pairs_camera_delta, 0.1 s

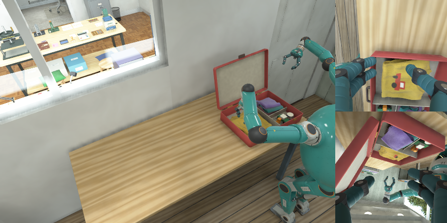R 954 -367 1823, -58 81 -4, 77 54 -35, 57, tips 0 -38 146, 12 36 147, -12 37 146. L 489 45 1510, 8 74 67, -48 -56 68, 50, tips 0 34 146, 12 -33 147, -12 -33 147. Base. Camera 1334, -9 -74 -67

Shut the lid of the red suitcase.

R: position x=+0 y=+1 z=+0 grip=+1 thumb thumb_x=+0 thumb_y=+0 thumb_z=+0 index index_x=+0 index_y=+0 index_z=+0 middle middle_x=+0 middle_y=+0 middle_z=+0 | L: position x=-7 y=+8 z=-3 grip=+1 thumb thumb_x=+0 thumb_y=+0 thumb_z=+0 index index_x=+0 index_y=+0 index_z=+0 middle middle_x=+0 middle_y=+0 middle_z=+0 | base forward=+0 left=+0 turn_left=+0.0
